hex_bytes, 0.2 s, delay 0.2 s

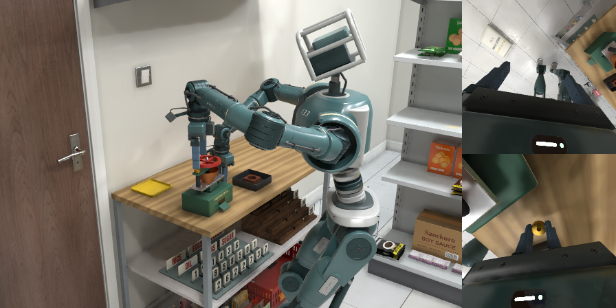R -41 850 1942, 0 100 0, -65 0 76, 25. L -97 550 1419, 0 100 0, 11 0 99, 110. Base. Camera 904, 0 35 93, 100 0 0

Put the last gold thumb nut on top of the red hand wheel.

85B7FA57B8017FD374FFF800800800800800800000800800800
